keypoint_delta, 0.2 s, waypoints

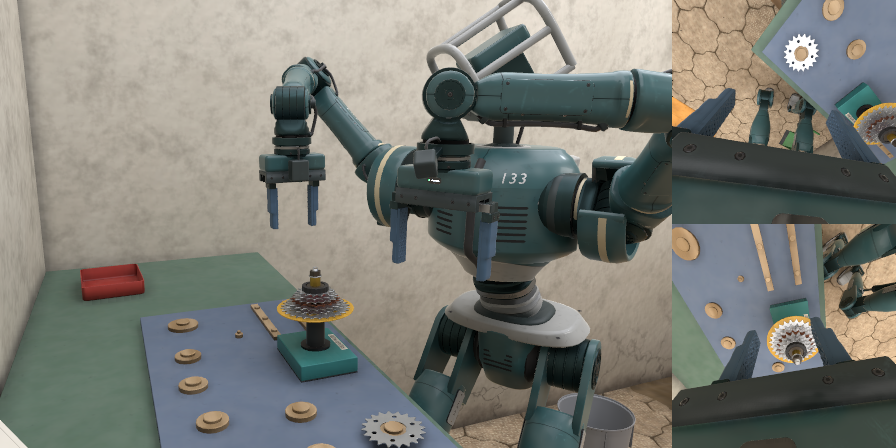R -77 201 1010, 1 100 0, 92 -1 39, 62. L 133 192 698, -1 100 0, -78 -1 62, 110. Base. Camera 445, 0 20 98, 100 0 0

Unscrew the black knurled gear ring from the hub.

R514508473493500536506500462 L500500501 B500500500
